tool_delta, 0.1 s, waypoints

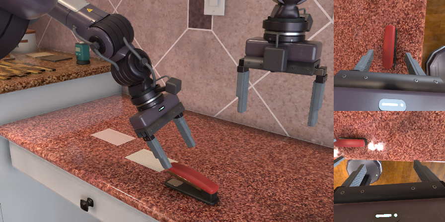R 187 192 577, 0 100 0, 83 0 -55, 110. L 26 330 706, 47 88 -7, -65 29 -70, 72. Camera 429, 0 32 95, 100 -1 0

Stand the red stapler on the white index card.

R500500500500500500500 L500499539500500500500
